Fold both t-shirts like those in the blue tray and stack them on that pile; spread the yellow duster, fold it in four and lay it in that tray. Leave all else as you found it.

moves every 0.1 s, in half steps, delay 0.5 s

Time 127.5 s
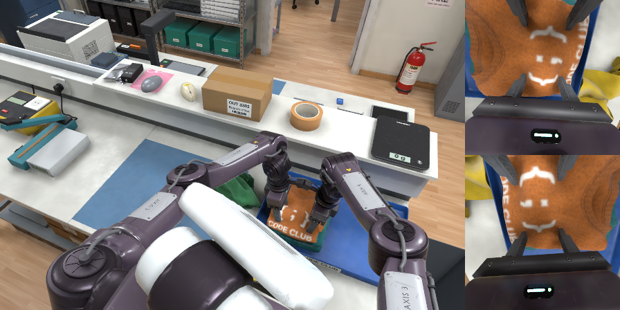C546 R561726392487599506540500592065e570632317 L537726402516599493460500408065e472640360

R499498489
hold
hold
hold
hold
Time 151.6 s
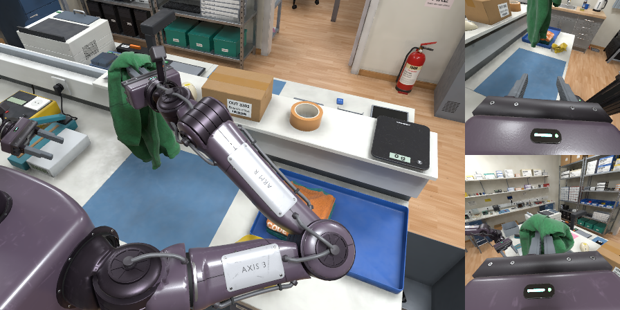C546 R439595412440509580580500560005e533622313 L364668421590542491490500400059e283608352

L539508502500500494500
L557512504498498491500
L567514505499498489500
L575516505501498488500
L579518506500498485497
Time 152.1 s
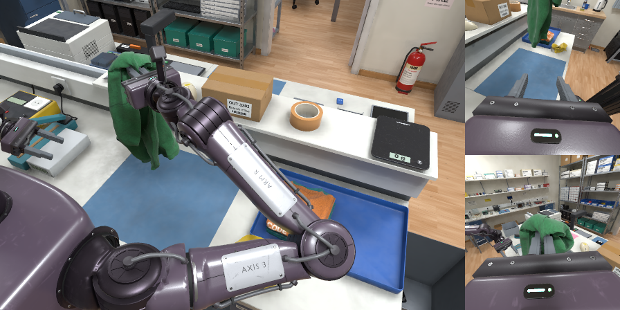C546 R439595412440509580580500560005e533622313 L364668421590542491490500400059e283608352

L583520505500498485500
L585520505500498485500
L583520507499496487500
L579518508499496487500
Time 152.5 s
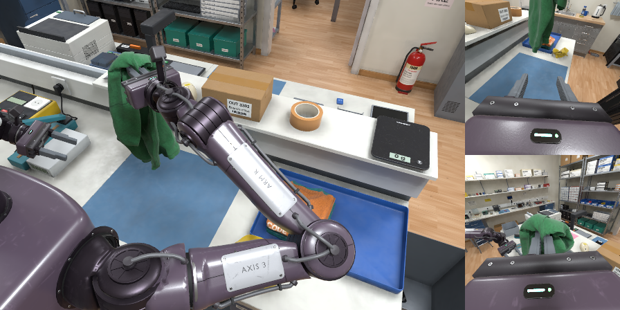C546 R439595412441509580580500560005e533622313 L373671422592537491491499400059e284612357

L573518504499498487500
L565516504501498490500
L551512503500498492500
L537508501500498494500
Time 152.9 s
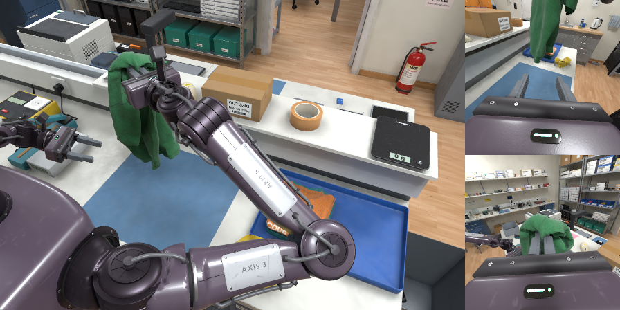C546 R439595412441509580580500560005e533622313 L393676425596526492491500400056e288618369

L521502499
L507500498
hold
hold
